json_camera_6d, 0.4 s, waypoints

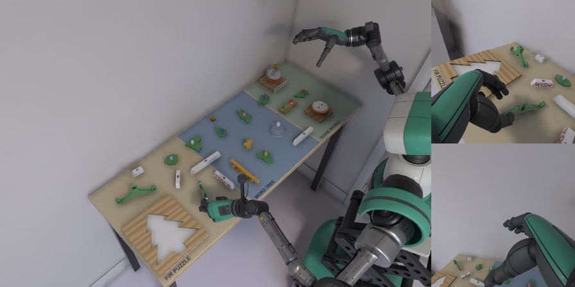R 322 -321 1229, -74 66 12, -65 -75 14, 96, tips 15 -12 123, 21 106 124, 4 106 125, -13 107 122, -28 104 102. L -14 212 1298, -24 -4 97, 94 -26 22, 34, tips 15 -23 124, 24 -71 125, 6 -71 125, -10 -40 66, -21 -39 60. Base. Camera 1235, 0 -63 -78
{"right": {"position": [0.322, -0.321, 1.229], "rotation": [-0.189, -0.026, -0.982, -0.647, -0.749, 0.144], "gripper": 0.096, "thumb": [0.015, -0.012, 0.123], "index": [0.021, 0.106, 0.124], "middle": [0.004, 0.106, 0.125], "ring": [-0.013, 0.107, 0.122], "little": [-0.028, 0.104, 0.102]}, "left": {"position": [-0.014, 0.212, 1.298], "rotation": [-0.239, -0.966, -0.103, 0.942, -0.257, 0.218], "gripper": 0.034, "thumb": [0.015, -0.023, 0.124], "index": [0.024, -0.071, 0.125], "middle": [0.006, -0.071, 0.125], "ring": [-0.010, -0.040, 0.066], "little": [-0.021, -0.039, 0.060]}, "base": [0.000, 0.000, 0.000]}

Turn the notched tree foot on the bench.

{"right": {"position": [0.322, -0.322, 1.229], "rotation": [-0.188, -0.026, -0.982, -0.647, -0.748, 0.144], "gripper": 0.096, "thumb": [0.015, -0.012, 0.123], "index": [0.021, 0.106, 0.124], "middle": [0.004, 0.106, 0.125], "ring": [-0.013, 0.107, 0.122], "little": [-0.028, 0.104, 0.102]}, "left": {"position": [-0.022, 0.221, 1.317], "rotation": [-0.245, -0.966, -0.084, 0.942, -0.258, 0.216], "gripper": 0.034, "thumb": [0.015, -0.023, 0.124], "index": [0.024, -0.072, 0.125], "middle": [0.007, -0.072, 0.125], "ring": [-0.010, -0.040, 0.066], "little": [-0.021, -0.039, 0.060]}, "base": [0.000, 0.000, 0.000]}
